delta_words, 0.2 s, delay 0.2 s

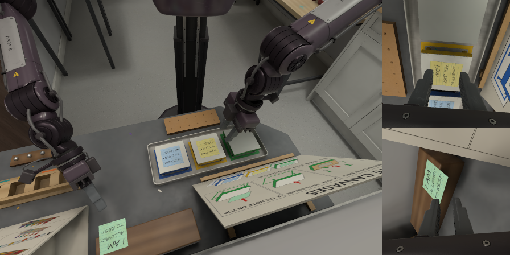R -219 516 114, 45 65 -61, -49 75 45, 17. L 122 503 327, -25 97 -7, 27 0 -96, 36. Base. Camera 1415, 2 83 56, 100 -2 0

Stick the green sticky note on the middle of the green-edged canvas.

R left 15 down 4 near 21 tipnear 1 cw 4 tipright 2 L right 0 B500500500
